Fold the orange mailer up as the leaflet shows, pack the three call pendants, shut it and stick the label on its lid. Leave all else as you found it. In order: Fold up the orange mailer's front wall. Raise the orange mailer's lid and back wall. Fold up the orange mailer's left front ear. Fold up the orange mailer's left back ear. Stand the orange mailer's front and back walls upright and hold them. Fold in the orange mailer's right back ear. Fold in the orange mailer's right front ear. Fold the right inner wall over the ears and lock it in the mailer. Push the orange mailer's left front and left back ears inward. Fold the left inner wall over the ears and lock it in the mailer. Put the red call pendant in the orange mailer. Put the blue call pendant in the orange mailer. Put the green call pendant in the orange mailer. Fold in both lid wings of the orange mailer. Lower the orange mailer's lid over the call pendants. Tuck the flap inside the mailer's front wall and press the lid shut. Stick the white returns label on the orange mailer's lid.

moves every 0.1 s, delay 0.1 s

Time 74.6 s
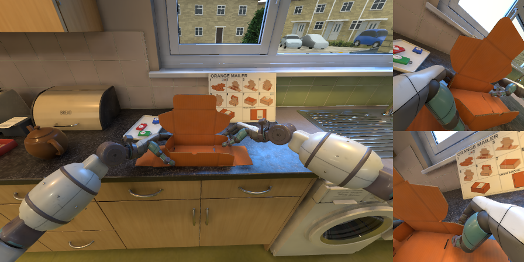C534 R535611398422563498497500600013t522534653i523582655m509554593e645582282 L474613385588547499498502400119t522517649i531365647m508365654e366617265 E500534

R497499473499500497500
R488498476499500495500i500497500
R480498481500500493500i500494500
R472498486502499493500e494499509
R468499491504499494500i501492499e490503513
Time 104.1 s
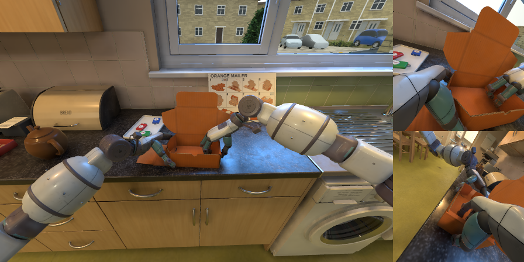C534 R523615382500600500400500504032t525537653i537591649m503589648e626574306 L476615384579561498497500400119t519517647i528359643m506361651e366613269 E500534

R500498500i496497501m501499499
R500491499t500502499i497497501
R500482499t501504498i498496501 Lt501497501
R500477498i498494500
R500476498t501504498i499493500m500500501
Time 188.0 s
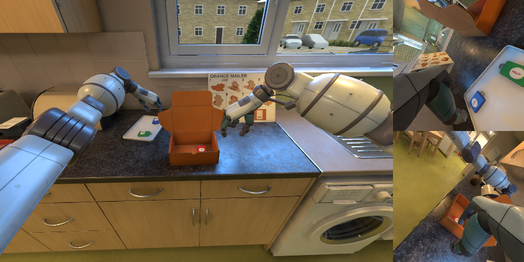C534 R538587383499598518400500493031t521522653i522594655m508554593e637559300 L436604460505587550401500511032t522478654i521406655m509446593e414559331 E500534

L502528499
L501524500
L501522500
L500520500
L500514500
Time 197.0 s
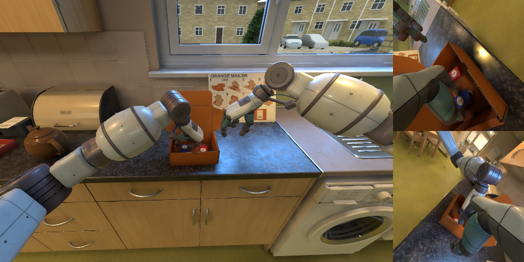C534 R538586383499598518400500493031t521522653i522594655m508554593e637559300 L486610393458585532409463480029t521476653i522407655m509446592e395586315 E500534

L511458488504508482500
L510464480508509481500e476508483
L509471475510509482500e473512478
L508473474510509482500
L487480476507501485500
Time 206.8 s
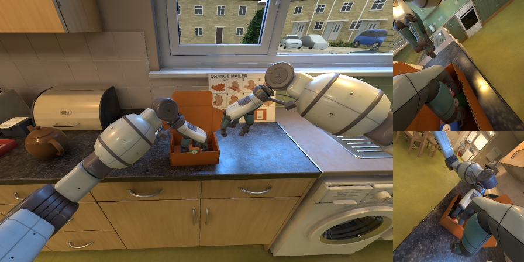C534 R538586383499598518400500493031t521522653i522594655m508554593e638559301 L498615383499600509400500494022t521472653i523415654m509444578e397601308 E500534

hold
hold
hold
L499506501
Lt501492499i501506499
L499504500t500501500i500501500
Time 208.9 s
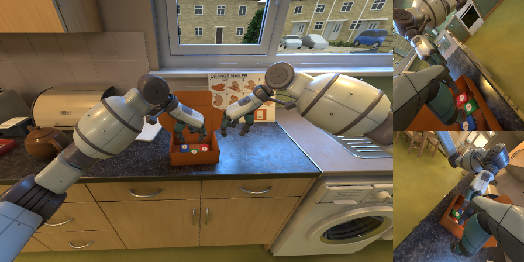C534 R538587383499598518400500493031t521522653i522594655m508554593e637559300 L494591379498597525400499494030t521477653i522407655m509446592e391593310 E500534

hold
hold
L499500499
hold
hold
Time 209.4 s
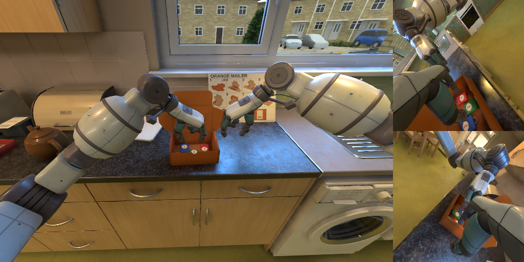C534 R538586383499598518400500493031t521522653i522594655m508554593e637559300 L494591378498597524400499494030t521477653i522407655m509446593e391593310 E500534

hold
R496490505504491504500t500501500i500498500 L484486505504509497500t500498500i500502500
R492479510509482508500t500504500i500495500 L468473510509518494500t500495500i500505500
R489472513512478511500i500495500 L456464515511523491500t500495500
R488474513512478511500t500504500i500495500 L457466515510523491500t500496500i501505500
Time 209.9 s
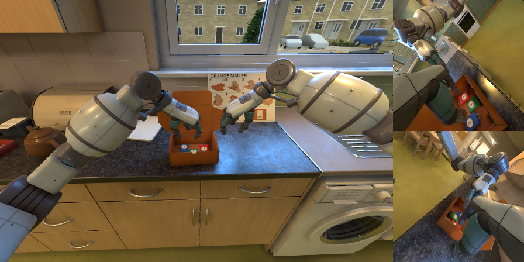C534 R536581386488596525403494478028t521524653i522591655m508554593e634561302 L486585381507595531401504509026t521474653i522410655m509446593e384591307 E500534

R490476515511478510500t500504500i500495500 L459467517510522492500t500496500i501504500
R490477518511479510500e481501517 L463469519510521493500t500499500i500502500
R489480522510481509500t500503500i500498500 L468473523509520493500t500494499i500506499m500500498
R488483527509484507500t500501500i500497499m500500499 L473478529507517494500t500498500i500501500m499500500
R486492537506489505500t500507499i501491498m500500497 L483488538505512496500t500496499i500504499
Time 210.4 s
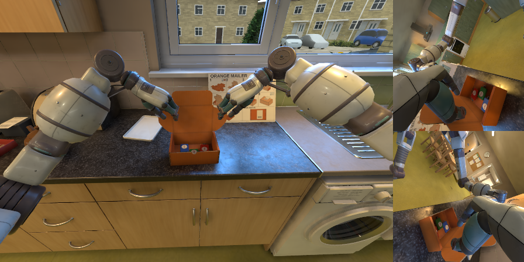C534 R529568396460585533421486441020t521529653i522585655m508554593e624562311 L468568392536585539414514548016t522468653i523416654m509446592e383586308 E500534

R485500543504493503500t500501500i500501500m501500500 L493498544503507498500t500501501i500498501
R490511532t500503500i500498500m500500501 L500510533t500501500
R496517514t500498501i499505501e491502505 L501517515501500501500
R501520501e503506497 L501520501
R501517497e504507496 L500517497
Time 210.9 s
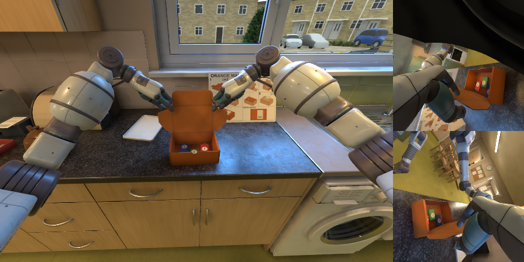C534 R524572408455583533425485435017t521531653i523584655m509554593e614563317 L466571404540583539417514554018t522469653i523414655m508446592e389584312 E500534

R500513498 L500513498
R500507501
hold
hold
hold
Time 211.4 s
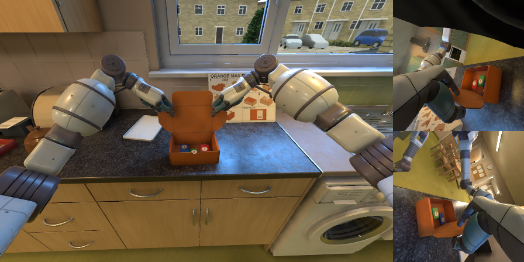C534 R524577408456583534425486436019t521531653i522585655m508554593e614565317 L466575404539583540417514554019t521469653i523414655m508446592e389586312 E500534

hold
hold
R499500500 L500501501
hold
hold
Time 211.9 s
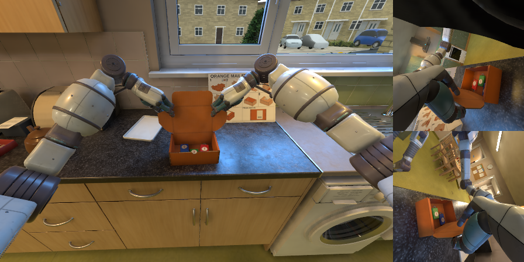C534 R524576408456583534425486436019t521531653i522585655m508554593e614565317 L466575405539583540417514554019t521469653i523414655m508446592e389586312 E500534

hold
R498500498500511499500 L502499498499489501500
R497500496499523498500 L503499497499477502500
R497500493499530498500 L505499493499471502500e476509480
R496498490499530498500 L505498491500470501500
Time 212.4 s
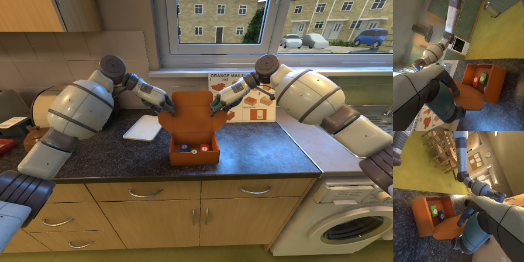C534 R524576407470585544409488461019t521530653i522585655m508554593e621565313 L467575404524585548404512527019t521470653i523414655m508446592e384588308 E500534

R495499490500530499500e528491480 L505498491500470501500
R495499491500530499500e524487483 L505500492500470500500i499501499
R494499492498529500500e518485488 L507499493498471500500
R492499491496529500500t501501500e509486495 L509499493496471500500t501499501
R491499492494529500500 L510498494494471499500i499500500
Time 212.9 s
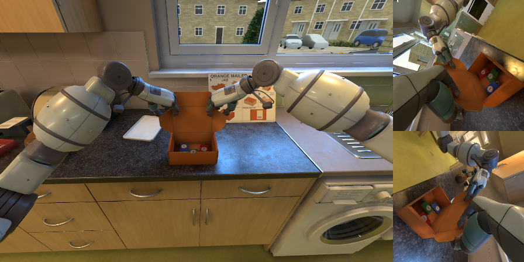C534 R522576404494587549401490506020t520530654i523585655m508554593e631559306 L469575400500587550402510482019t520470653i523416654m508446593e378589303 E500534

R489499492494527500500t502502499 L512498494494473499500t502497500i500501500
R481499488494515500500 L520499490494485499500t502493498i501504499m501500497
R474498484495503501500 L527498487495497498500m501500496
R480499487 L521499490496503499500t501500500i499498501m500500501
R490500494498498501500t502504500
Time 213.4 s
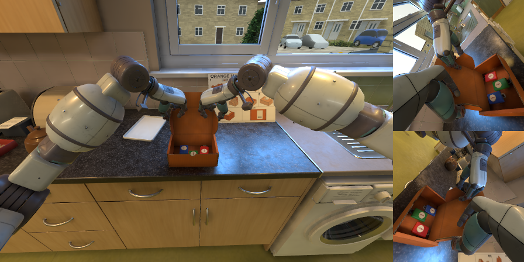C534 R514576397503591541404491528021t521528653i522585655m508554593e627557310 L478575395491591540409509460015t521468653i523419654m509446590e384588307 E500534

Rt502505500 Li499496501
hold
hold
Rt501505499
Lt501497499
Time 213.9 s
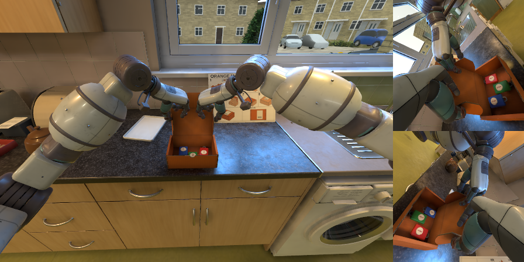C534 R514576397503592540404491527019t522530653i522585655m508554593e627557310 L478575395492591540408509461020t521471654i523415655m508446593e384588308 E500534

hold
Lt501496499
hold
Rt500503500 Lt501495500
R500500500t499500500i500497500 Lt500499500i500503500
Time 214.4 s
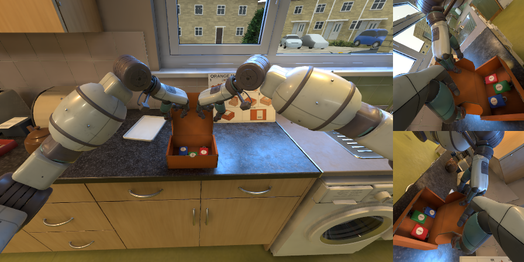C534 R514576397503592540404491527018t522531653i522585655m508554593e627557310 L478575395492591540408509461020t521471653i523415655m508446593e384588308 E500534

R501500500i501495500 L500500500i500505500
R502500500 L499500500
R502500500t500501500i500495500 L498500500i501505500
R502500500i500495500 L498500500i501505500
Ri500495500 L498500500i501505500
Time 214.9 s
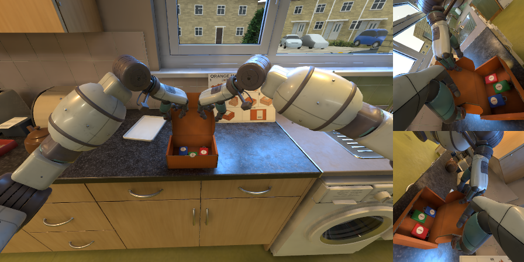C534 R515576397503592540404491527017t521529653i523579655m508554593e627557310 L477575395492591540408509461018t521472653i524421655m508446593e384588308 E500534

R501500500i501495500 Li500505500
Ri501495500 L499500500i500505500
Ri501495500 Li500505500
R500500500i501495500 Li501505500
Ri500495500 Li501505500
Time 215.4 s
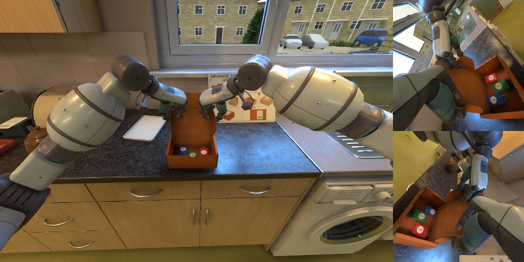C534 R515576397503592540404491527013t521529654i525571655m508554593e628557309 L477575395492591540408509461014t521472653i524429655m508446593e383588307 E500534

Ri500495500 Li501505500
Rt501504500i500496500 Lt501497500i500504500
Rt501508499i501497499m500500499 Lt501493499i500503498m500500499
Rt501513497i501493496m500500496 Lt501487498i501508497m500500497
Rt502518496i502488495 Lt502482496i502512494m500501496
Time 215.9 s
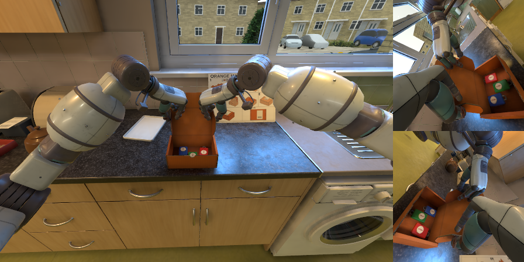C534 R515576397503592540404491527005t521533653i525563654m508555592e628557309 L477575395492591540408509461007t521468653i525436654m508446592e383588307 E500534

Rt502516496i502490495m500500496 Lt502483496i502511495m500500496
Rt501513497i501493497m500500496 Lt502486497i502508497m500500496
Rt501512497i501493498m500500496 Li501506498m500500496
Rm500500496 L501500499m500500496
Rt501512497i501491497m500500496 Lt502488497i501509498m501500496
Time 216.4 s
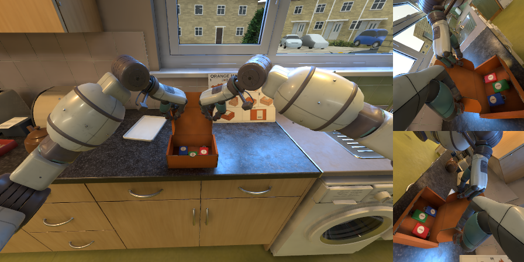C534 R515576397503592540404491527000t521540652i526558652m508555584e628557309 L477575395492591540408509461000t521461652i526442652m508446584e383588307 E500534

R496501495500499496500t502514497i502490497m500500496 L501501497500503502500m501500496
R492502488500498491500t502514496m500500496 L502501494500508506500t502486496i502510496m500500496
R491504483504498491500t502515496i502490496e498491503 L502503490502509508500t502482496i502512495m500499497
R495507481510499496500m500501498e510499492 L501505486506507506500
R499509481514500500500t501517495 L501508483511504503500m500498498
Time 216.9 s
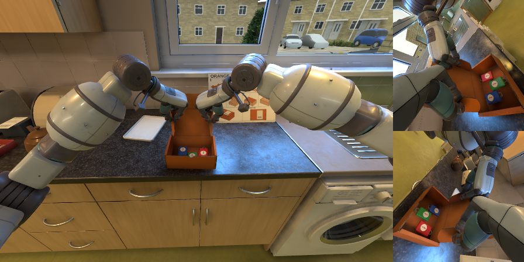C534 R513577392510588546403498525000t522539653i527557653m508555580e628555309 L477576392488589544405502470000t522462653i530444653m509445580e382587307 E500534

R501511480515500501500 L502510481514502501500
R500512482515499502500 L502511481515501500500
R499513482514499502500 L501513481515501499500
R500514483513499503500 L502514481514501498500
R500516483512499503500 L502516482512502497500
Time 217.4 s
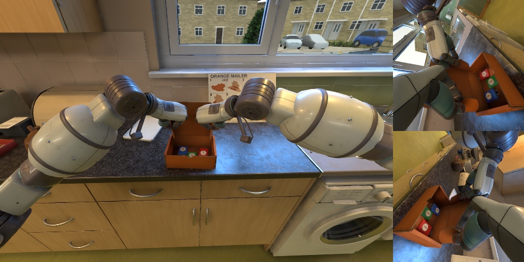C534 R514581384508575566403490524000t521539653i527558653m508556579e637562301 L477580384489575565404510472000t522462654i530444653m509444578e373596295 E500534

R501518484512498503500 L502518483512502497500
R501519485513498503500 L501520484513502498500
R500520487514498503500t503515496m500500499 L502522486515502499500t503481495
R500521488515499502500 L502522487516502499500
R499522489515499502500 L502523488516502499500
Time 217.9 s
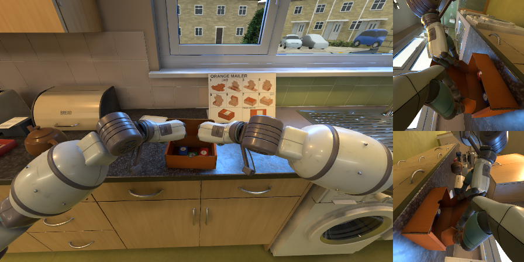C534 R514589378504558581403481518000t521540653i527558653m508556579e642575290 L477588377493558581404519478000t521462654i530444653m509444578e367607278 E500534

R499522490515499502500e505532476 L501524489516502499500
R499517493512499501500 L501518493511502499500
L502510497505501500500t505481494
L502503500501500500500
hold
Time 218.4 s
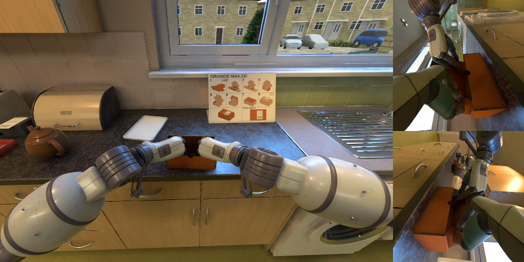C534 R514595375502545589404477514000t521540653i527558653m508556578e643585283 L477594374494544590404522483000t521462653i530444652m509444578e365615266 E500534

hold
Lt507480495
Lt504487497i498509496
Lt501497499i499502499
Lt500501500i501499500
hold
Lt501499500i501497501
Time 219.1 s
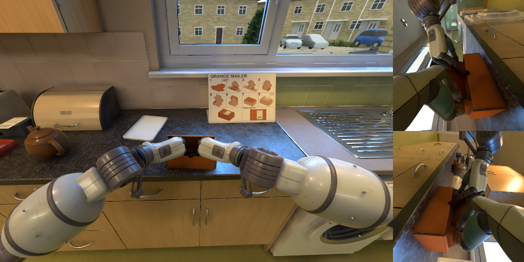C534 R514595375502545590404477514000t521540653i527558653m508556578e643585283 L477594374494544590404522483001t520467654i530446652m509444578e365615266 E500534

Lt501498500i501496502
Lt501500499i500488504m500501502
Rt504515496i501489495 Lt502502499i499481504m500501507
Lt502505499i496479502m500501507
Lt503508499i495481500m500501505
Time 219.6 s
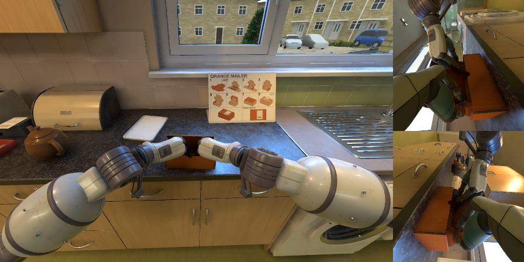C534 R514595375502545590404477514000t520540653i526558653m508556578e643585283 L477594374494544589404522483016t520472653i528426655m509446584e365615266 E500534

R500501500 Lt502511499i495484500m500502507
Lt502511499i496489500m500502507
Lt502508499m500501508
Lm500498506
Lt501501500m499497505
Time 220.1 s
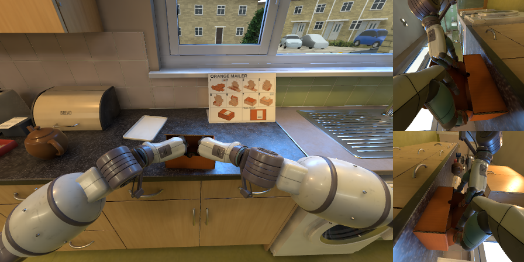C534 R514594375502545590404477513000t520541652i526558653m508556578e643585283 L477594374495544589404522483035t523486652i523412655m509447594e365615266 E500534

Lt500499500m499497504
Lt500497501m500497503
Rt506514496i502488495 L497500501t500496501m500498501
L494500501t500495501
L492499501t500495500
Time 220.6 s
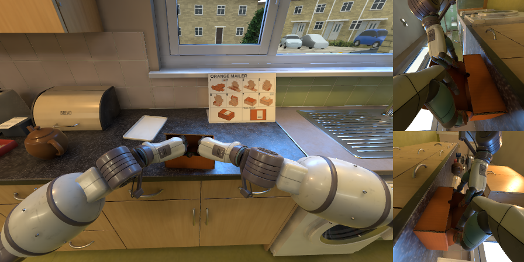C534 R514594375502545590404477513000t520541652i526558653m508556578e643585283 L476594374495544589404522483034t522483653i523412655m508444597e364614265 E500534

L492500500t499495500m500499499
L492500500t499496500
L493500500t499496500m500500498
Lt500499500m500501498
hold
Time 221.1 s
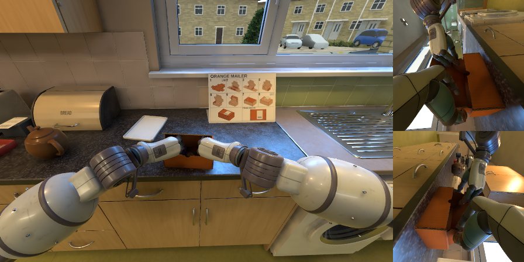C534 R514594375502545589404477513000t520541652i526558653m508556578e643585283 L473594374495544589404523483030t521478653i523412655m508444595e362612264 E500534

Lt500499500m500502499
Lt500498500m500502499
Lt500500501i499497499
L499498494t500504500i499494499
L499494484t500508500i499491500
L499491476i499492500
L498491474t500503500
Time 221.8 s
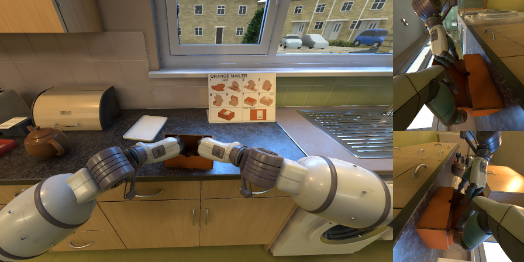C534 R514595375502545589404477513000t520541652i526558653m508556578e643585283 L473593370495544589404523483036t521482653i522405655m508446593e360612261 E500534

L482493483
L459494494499499500500t500498500
Rt507513497 L450494502496496499500
L457491505491493498500
L475489506486488497500
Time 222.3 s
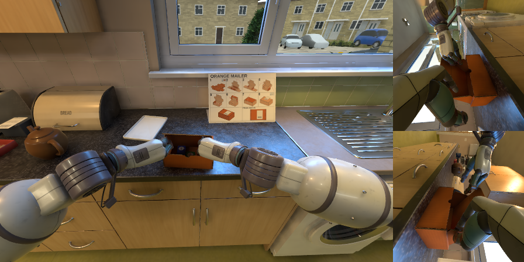C534 R514595375502545589403477513000t520541653i526558653m508556578e644585283 L458589365492547588405523479038t521483653i521402655m508446593e347599252 E500534

L488485508481484497500
L497484507478481497500
L499483507477480497500
L499483507477479497500
L498483508476479497500
